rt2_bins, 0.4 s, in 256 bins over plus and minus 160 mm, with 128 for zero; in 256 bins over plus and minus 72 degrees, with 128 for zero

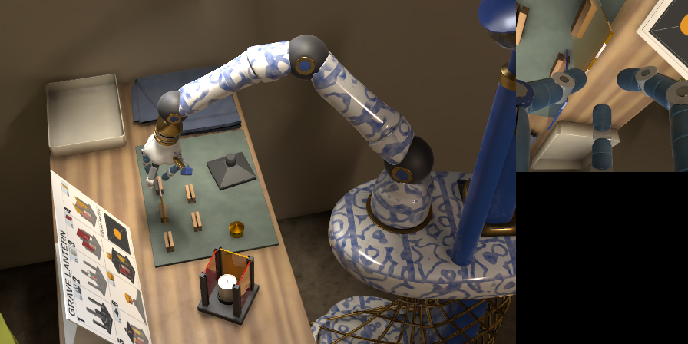R 656 -114 982, 27 -7 -96, 95 21 25, 31, tips 0 -24 146, 20 12 146, -21 12 146. Base. Camera 426 1212 2384, -1 -69 -73, -100 3 -1

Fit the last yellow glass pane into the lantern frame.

0 125 128 113 132 148 127 194 128 128 128 128 128 128 128 128 128 128 128 128
